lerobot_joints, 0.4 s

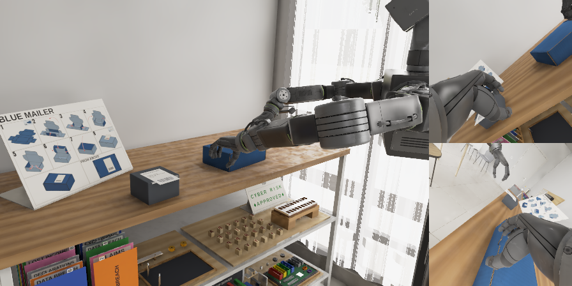R joints 76 57 -83 97 105 -46 -34, 544 -175 113, 6 12 -99, 44 89 14, 57, tips 13 5 104, 18 74 105, 3 74 105, -10 75 102, -23 75 92. L joints 93 63 -111 113 20 -26 74, 575 192 133, 39 -19 -90, -82 38 -43, 37, tips 13 -17 104, 18 -65 105, 3 -67 105, -11 -66 102, -23 -67 92. Torso joints 683. Base. Camera 229 1188 487, 34 -90 -27, -93 -36 2
{"right_j1.pos": 76.0, "right_j2.pos": 56.9, "right_j3.pos": -83.1, "right_j4.pos": 96.9, "right_j5.pos": 104.8, "right_j6.pos": -46.1, "right_j7.pos": -33.8, "right_grip.pos": 70, "right_thumb_x.pos": 12.8, "right_thumb_y.pos": 4.8, "right_thumb_z.pos": 104.3, "right_index_x.pos": 17.7, "right_index_y.pos": 74.4, "right_index_z.pos": 105.2, "right_middle_x.pos": 3.3, "right_middle_y.pos": 73.6, "right_middle_z.pos": 105.4, "right_ring_x.pos": -10.5, "right_ring_y.pos": 74.6, "right_ring_z.pos": 102.3, "right_little_x.pos": -23.0, "right_little_y.pos": 74.9, "right_little_z.pos": 91.7, "left_j1.pos": 93.3, "left_j2.pos": 62.9, "left_j3.pos": -111.5, "left_j4.pos": 113.5, "left_j5.pos": 20.4, "left_j6.pos": -25.7, "left_j7.pos": 73.6, "left_grip.pos": 45, "left_thumb_x.pos": 12.9, "left_thumb_y.pos": -16.8, "left_thumb_z.pos": 104.1, "left_index_x.pos": 17.6, "left_index_y.pos": -64.8, "left_index_z.pos": 105.2, "left_middle_x.pos": 3.4, "left_middle_y.pos": -67.1, "left_middle_z.pos": 105.0, "left_ring_x.pos": -10.6, "left_ring_y.pos": -65.6, "left_ring_z.pos": 102.2, "left_little_x.pos": -23.2, "left_little_y.pos": -66.7, "left_little_z.pos": 91.9, "t1.pos": 682.8, "forward.pos": 0.0, "left.pos": 0.0, "turn_left.pos": 0.0}

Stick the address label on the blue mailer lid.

{"right_j1.pos": 76.0, "right_j2.pos": 56.9, "right_j3.pos": -83.1, "right_j4.pos": 96.8, "right_j5.pos": 104.8, "right_j6.pos": -46.1, "right_j7.pos": -33.8, "right_grip.pos": 70, "right_thumb_x.pos": 13.0, "right_thumb_y.pos": 4.4, "right_thumb_z.pos": 104.2, "right_index_x.pos": 17.7, "right_index_y.pos": 74.4, "right_index_z.pos": 105.2, "right_middle_x.pos": 3.2, "right_middle_y.pos": 73.0, "right_middle_z.pos": 105.4, "right_ring_x.pos": -10.5, "right_ring_y.pos": 75.1, "right_ring_z.pos": 102.3, "right_little_x.pos": -23.3, "right_little_y.pos": 76.5, "right_little_z.pos": 91.6, "left_j1.pos": 63.4, "left_j2.pos": 65.7, "left_j3.pos": -78.2, "left_j4.pos": 91.3, "left_j5.pos": -2.0, "left_j6.pos": 0.3, "left_j7.pos": 80.4, "left_grip.pos": 42, "left_thumb_x.pos": 12.8, "left_thumb_y.pos": -16.9, "left_thumb_z.pos": 104.2, "left_index_x.pos": 17.6, "left_index_y.pos": -61.9, "left_index_z.pos": 105.2, "left_middle_x.pos": 3.4, "left_middle_y.pos": -63.8, "left_middle_z.pos": 105.4, "left_ring_x.pos": -10.6, "left_ring_y.pos": -62.1, "left_ring_z.pos": 102.2, "left_little_x.pos": -23.2, "left_little_y.pos": -64.2, "left_little_z.pos": 91.8, "t1.pos": 682.7, "forward.pos": 0.0, "left.pos": 0.0, "turn_left.pos": 0.0}
